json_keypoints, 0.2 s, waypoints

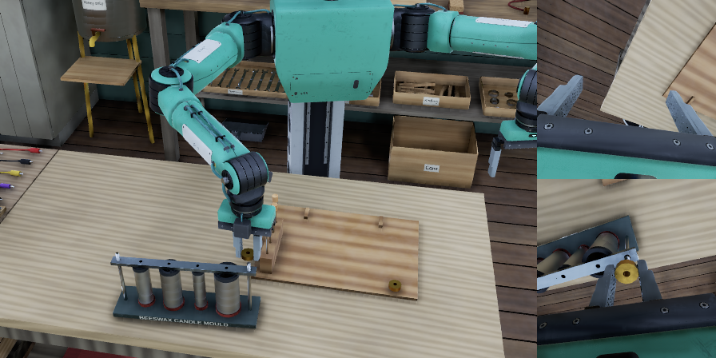R 765 -274 971, -1 0 -100, 32 95 0, 28. L 623 356 1048, 0 0 -100, 0 -100 0, 110. Camera 1808 -307 1923, -81 6 -59, 8 100 -1
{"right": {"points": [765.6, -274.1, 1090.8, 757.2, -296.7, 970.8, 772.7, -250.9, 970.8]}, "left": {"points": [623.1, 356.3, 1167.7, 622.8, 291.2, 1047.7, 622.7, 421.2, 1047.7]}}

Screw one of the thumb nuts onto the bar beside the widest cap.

{"right": {"points": [765.5, -274.2, 1090.6, 758.7, -292.1, 970.6, 771.1, -255.6, 970.6]}, "left": {"points": [622.7, 356.4, 1167.9, 622.4, 291.3, 1048.0, 622.4, 421.3, 1047.9]}}
